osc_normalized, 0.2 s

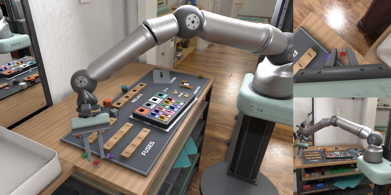R 579 -437 38, 35 36 -87, 72 -69 0, 26. Base. Camera 948 -71 521, -77 -41 -49, -47 88 0

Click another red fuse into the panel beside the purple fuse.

[0.000, -0.001, -0.057, 0.012, 0.005, 0.042, 0.53, 0.000, 0.000, 0.000]
